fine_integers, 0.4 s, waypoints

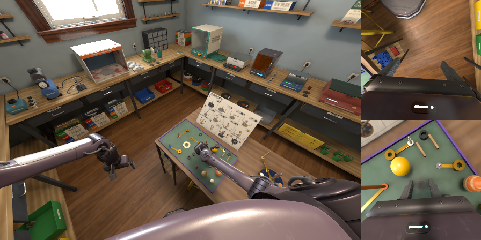R 440 -335 24, 2 -50 -87, -100 -4 0, 40. L 458 234 139, 0 0 -100, 0 100 0, 110. Base. Camera 132 -20 855, 64 -17 -75, -26 -97 0
44031,-33520,2353,19649,-18931,5225,4008,45812,23430,13912,10,31411,-7,11000,0,0,0

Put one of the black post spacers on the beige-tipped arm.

44024,-33516,2378,19702,-18990,5168,8,45813,23423,13909,7,31410,-1,11000,11,4,-1
